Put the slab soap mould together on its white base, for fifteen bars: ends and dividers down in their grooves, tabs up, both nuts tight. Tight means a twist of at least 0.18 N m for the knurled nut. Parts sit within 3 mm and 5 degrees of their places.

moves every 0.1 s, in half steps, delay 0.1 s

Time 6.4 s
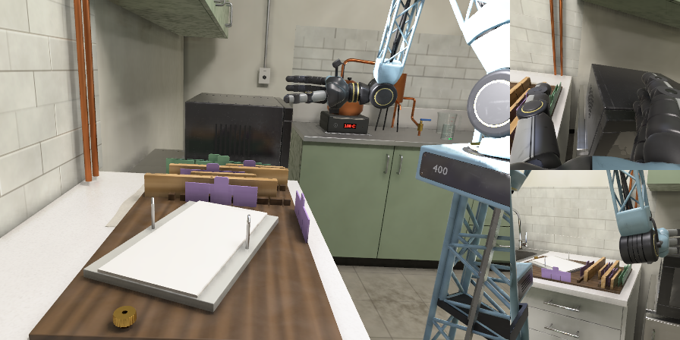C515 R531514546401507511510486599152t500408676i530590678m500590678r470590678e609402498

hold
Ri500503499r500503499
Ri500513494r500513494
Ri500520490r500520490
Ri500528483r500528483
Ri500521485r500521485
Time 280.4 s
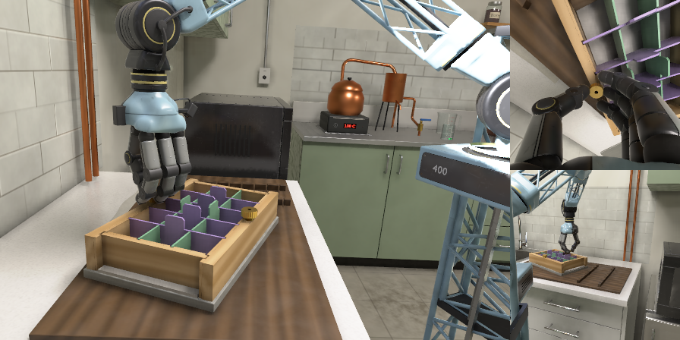C515 R458553407501600501568500426022t500479675i530514676m500524679r470515676e541432467

R502498499500600500500
R502498499500600500500i500501500
R501498497501602502500
R501500497501602502500t500507497m500491497
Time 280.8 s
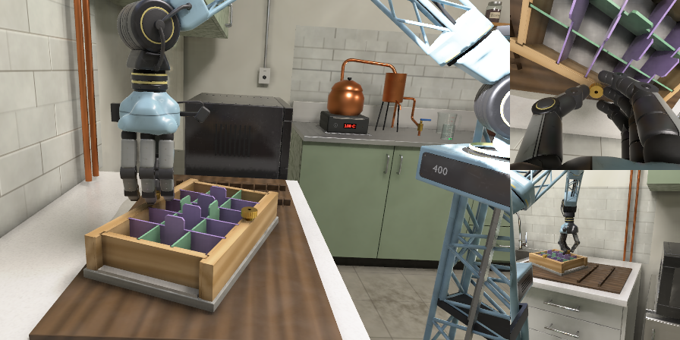C515 R458553407501600501504501400022t500478676i530514676m500524678r470515676e543426459

R501498497501602502500t500503499i500499500m500496499
R501500497501602502500t500501500i500499500m500501500
R501498497501560502500t500499500i500501500r500501500
R502496499500486500500m500501500r500502500e499504513
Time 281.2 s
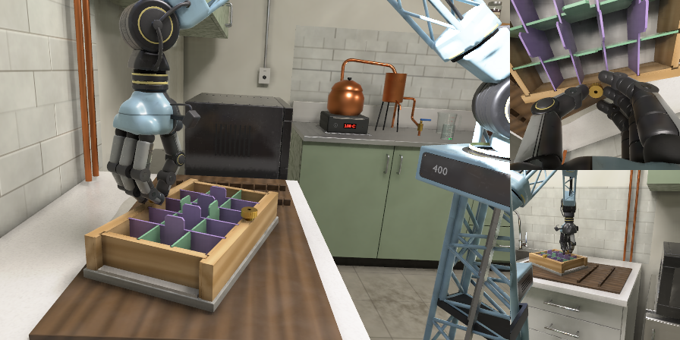C515 R458553407500600501438501422024t500477676i530514676m500524678r470515676e545422450

R500496500499424498500t500500499i500502500m500501500
R498496504499402498500t500499499i500503500m500503500r500503500
R497494499499400498500t500495500i500508501m500506500r500508501
R499494498500400500500t500494500i500511501r500510501
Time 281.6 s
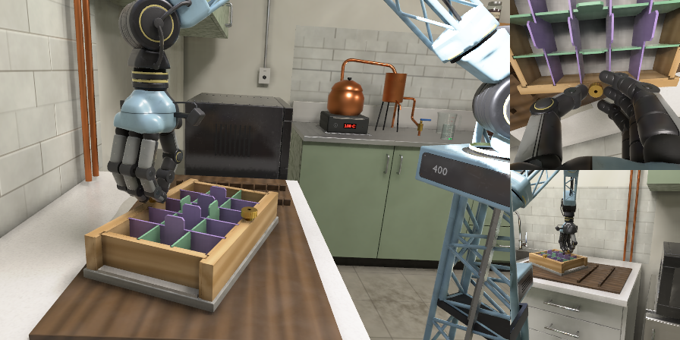C515 R458552407501600501466501406027t500476676i530516676m500526679r470517676e545423454

R500498500500400500500i500510501m500502499r500509501
R500502500499400498500t500497500i500506501
R500502500499402498500i500503501m500498500r500503501
R498500501499402498500
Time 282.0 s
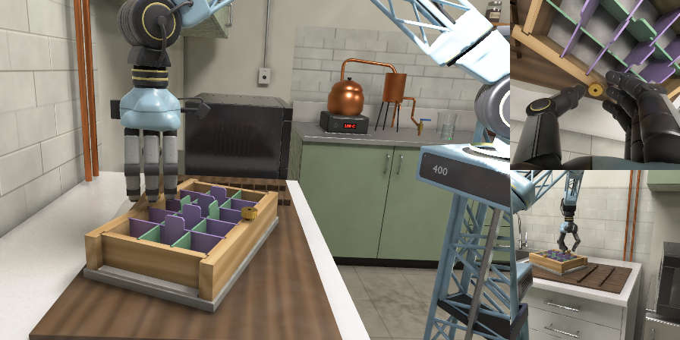C515 R458551407500600501534501406037t500470676i530527677m500530678r470527677e543428462

R500500500500402500500
R499500498500400500500
R501500497500402500500
R500500500499404498500e489536540
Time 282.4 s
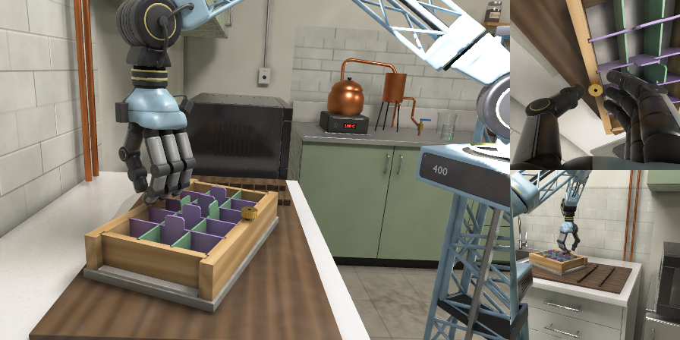C515 R458551407500600501586500450036t500469676i530528678m500529678r470528678e541433470

R502500499499406498500
R499500498500406500500
R501500497500404500500
R502500499500424500500
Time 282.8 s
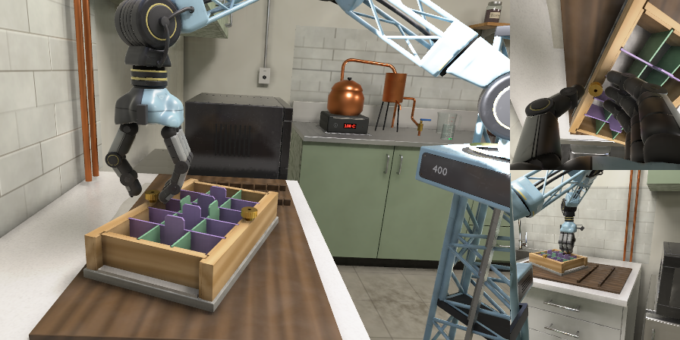C515 R458551407500600501599500514036t500469676i530528678m500529678r470528678e539440477

R500502500500460500500
R500500500
hold
hold
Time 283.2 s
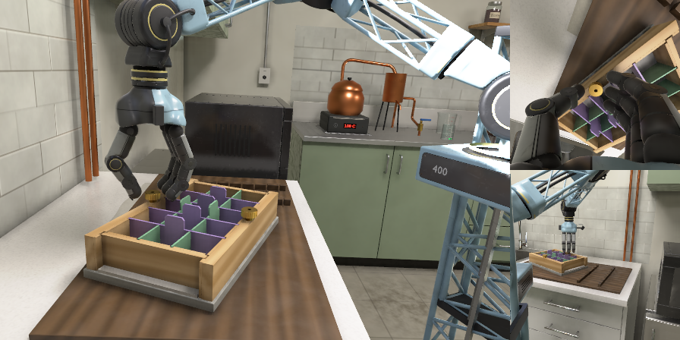C515 R458551407500600501588500548036t500469676i530528678m500529678r470528678e538443480

R500504500499502498500t500502500i500498500m500498500r500499500
R500508500t500505500i500495500m500495500r500495500
R500508500500502500500m500495500
R501504502500508500500t500505500i500495500m500495500r500495500
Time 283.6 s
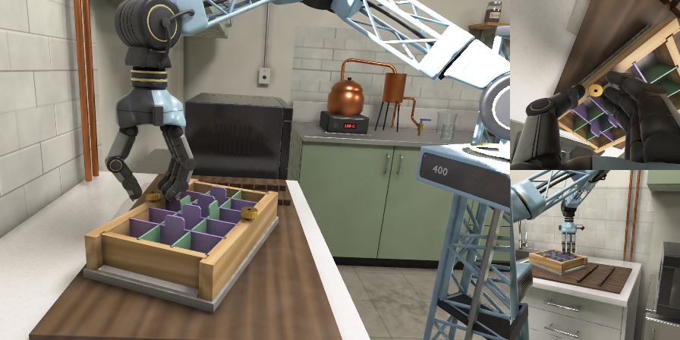C515 R458552407501600500588499547032t500471676i530526678m500527678r470527678e537444480

R502500499500538500500t500505500i500495500m500494500r500495500
R500500500500572500500t500505500i500495500m500500499r500495500
R500500500500590500500t500501499i500500499m500498499r500500499
R500498500500594500500t500504498i500500499m500496498r500500499
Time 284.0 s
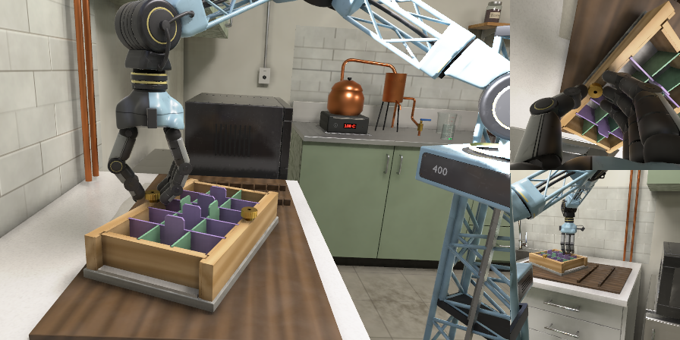C515 R458553407501600500597499523025t500476676i530520678m500524679r470521678e538442478

R501500502500596500500t500507497i500498499m500494498r500499499e509470472
R501498502501598502500t500508497m500493498r500497499
R501500502502598499500
R501498502500600500500t500508498i500498500
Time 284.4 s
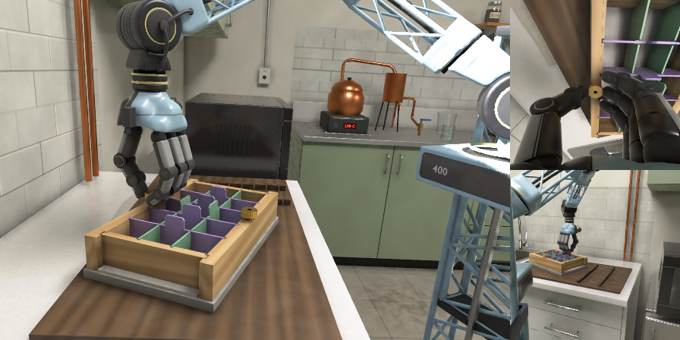C515 R458553407500600500591500458023t500477675i530519677m500523678r470520677e540435472

R502500499500600500500
R503498501501600502500t500507498m500492498
R503498501502600499500r500499500
R502498499500598500500t500507498m500491498
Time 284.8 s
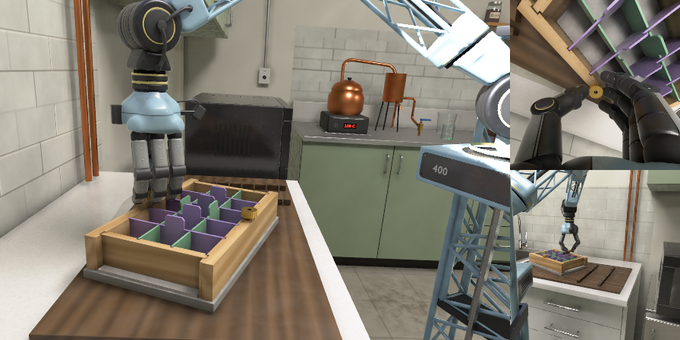C515 R458553407500600500543500410023t500478675i530517677m500524678r470518676e542429464

R502500499500598500500i500499500e509478464
R503500498501600502500
R503500498502600499500t500508498
R502500499502602499500
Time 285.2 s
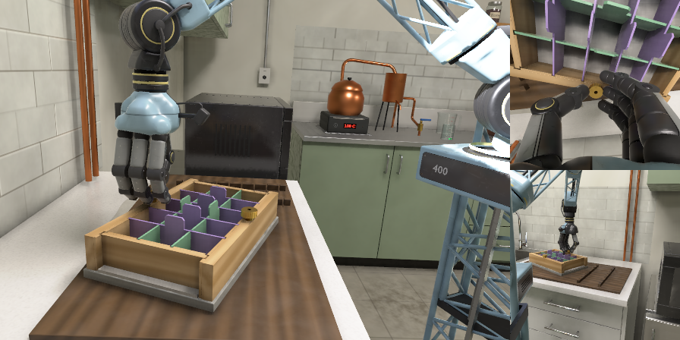C515 R458553407500600500475500403023t500478675i530516677m500524678r470517676e544424456

R500500500500594500500
R498498501501560502500m500490497r500499500
hold
R500500500500504500500
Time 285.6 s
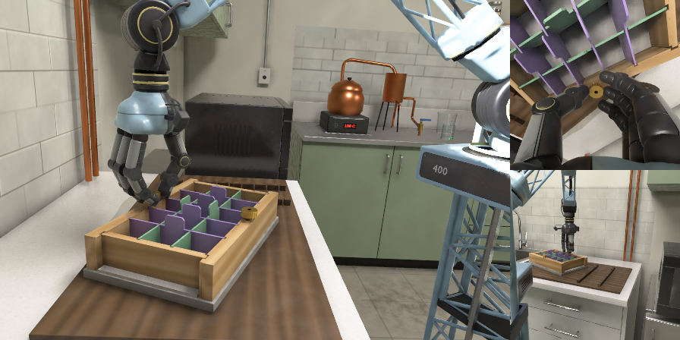C515 R458553407501600500425501434023t500478676i530516677m500524679r470517676e546421448

hold
Rr500499500
Rt500504499m500495499
Rt500499500m500500501r500501500
Ri500501500m500501500
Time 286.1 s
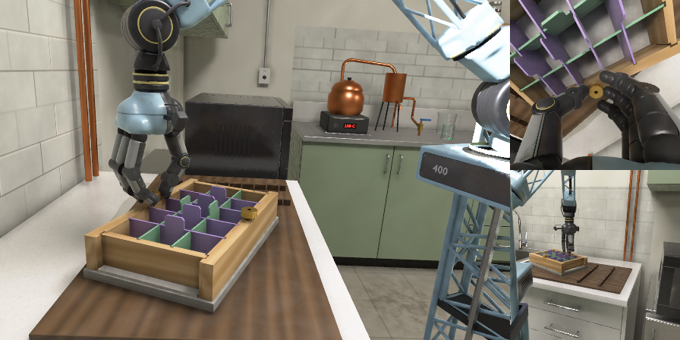C515 R458553407501600500424501435023t500478676i530516677m500524679r470516676e546421448

Rt500499500r500502500
Rt500499500i500502500m500501499r500502500
Rt500498500i500503500m500502500r500503500
Rt500494499i500507500m500505499r500506500
Rt500493500i500510501r500508501
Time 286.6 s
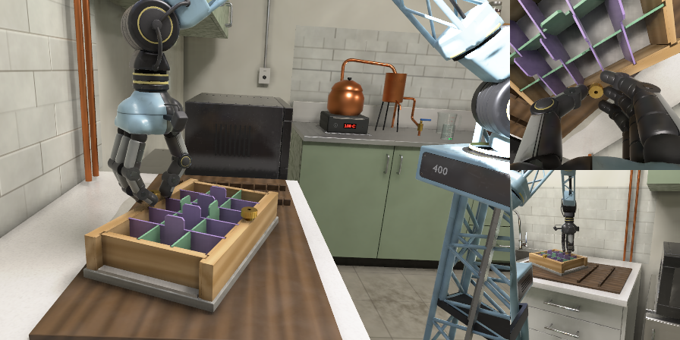C515 R458553407501600500423501436027t500476676i530518677m500526679r470519676e546421448

Rt500495500m500502499r500507501
Rr500505501
R500490500i500503500m500499500r500503501
R500478500r500502501
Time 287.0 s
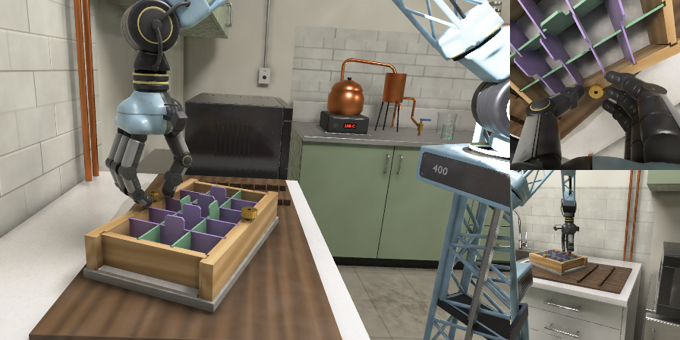C515 R458553407501600500423501436037t500470676i530527678m500530678r470526677e546421448

R500470500i500501500
R500470500
R500480500
hold
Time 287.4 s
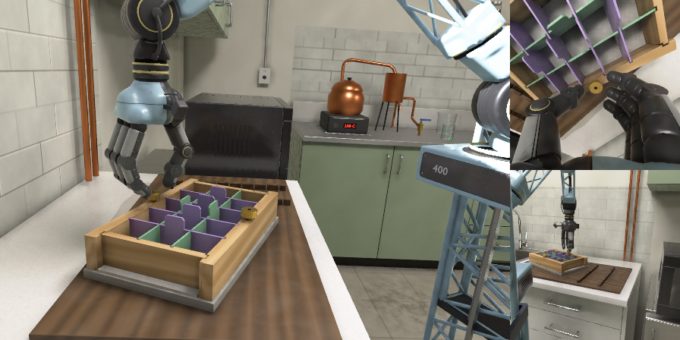C515 R458548407501600500423500436036t500470676i530528678m500529678r470528678e548419448

hold
R500500500
Rt500496502i500507502m500504502r500507502
Rt500483505i500531505m500519505r500525505
Rt500462506i500561499m500540505r500561498
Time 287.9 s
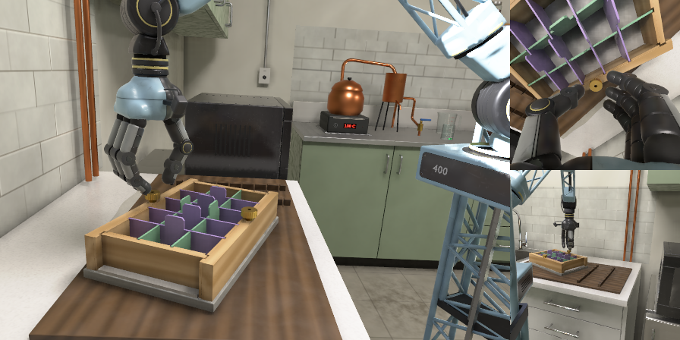C515 R458547407501600500423501436038t500469676i530530678m500530678r470530679e548418448

Rt500448501i500573487m500552499r500574487
Rt500456496i500557480m500541495r500561480
Ri500530485m500523494
Rt500484494i500516489m500509497r500516489
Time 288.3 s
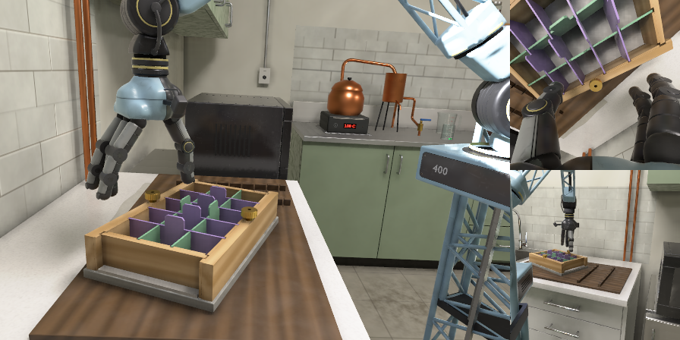C515 R458547407501600500423501436136t500422681i530605671m500581681r470605672e548418448

Ri500512490r500512491
Rt500495498i500508493
R500496500500492500500t500502499m500496500
R500490500500478500500t500507500m500492500
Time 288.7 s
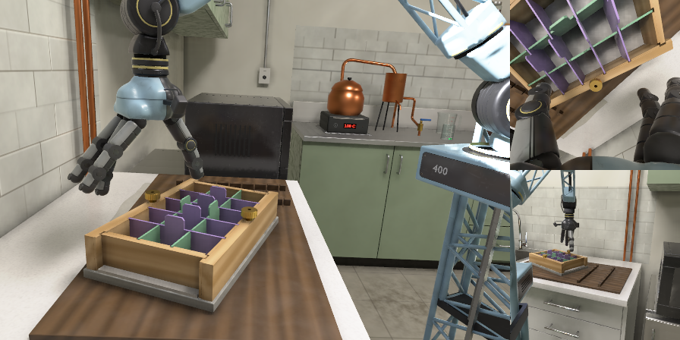C515 R458547407501600500423501436152t500408676i530623659m500590678r470623658e548418448

R500490500500460500500t500510500m500490500
R500494500500444500500t500510500m500490500
R500500500500432500500t500510500m500490500e494514533
R500500500500426500500t500508499m500490499
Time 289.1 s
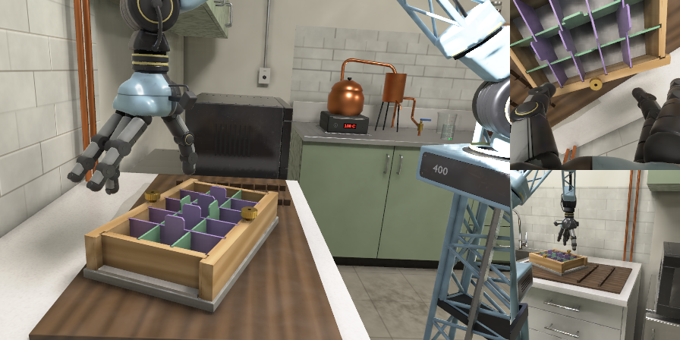C515 R458545407501600500442500419138t500418676i530625657m500579679r470624657e548419451

R500498500500422500500t500506499m500490499
R500498500500422500500t500506500m500490500
R500500500500422500500t500507500m500490500
R500500500500424500500t500508500m500489500
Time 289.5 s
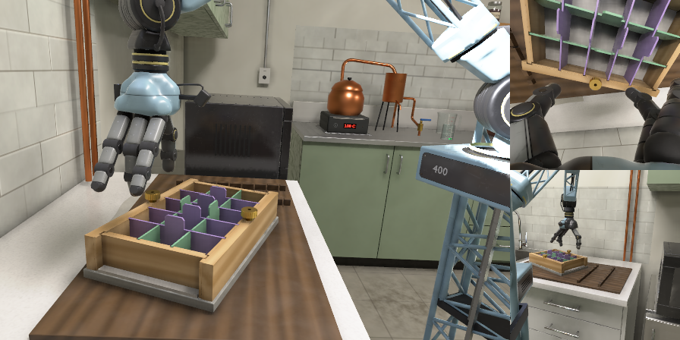C515 R458545407500600501492501400116t500426676i530625657m500566678r470624657e547422458

R500500500500424500500t500509500m500489500
R502500499500422500500t500509500m500489500
R500500500500422500500t500509500m500489500
R500500500500422500500t500509500m500488500
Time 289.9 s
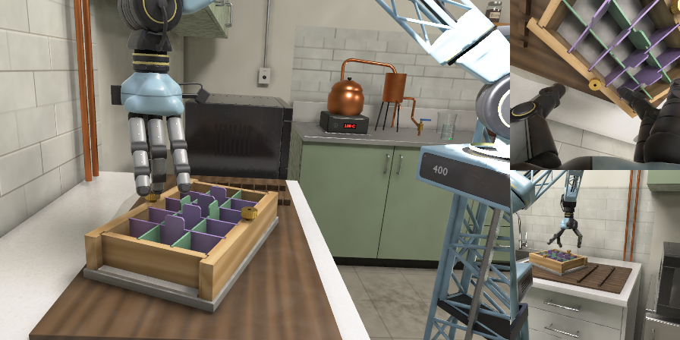C515 R458545407500600501545501411094t500435676i530625657m500553678r470624657e545425464

R500500500499424498500t500509500m500488500
R500500500499424498500t500509500m500488500
R500500500500424500500t500509500m500488500e489528537
R502500499500422500500t500509500m500494500
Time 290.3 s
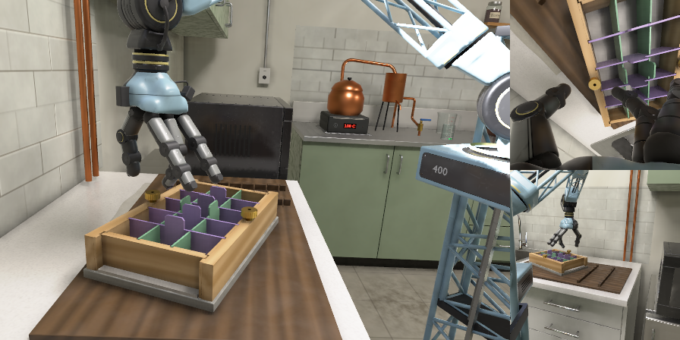C515 R458545407500600500585500447070t500445676i530625657m500539678r470624657e543430470

R500500500500422500500t500510500m500495500
R500500500500422500500t500511500m500496500
R500500500500422500500t500512500
R500500500500422500500t500512500
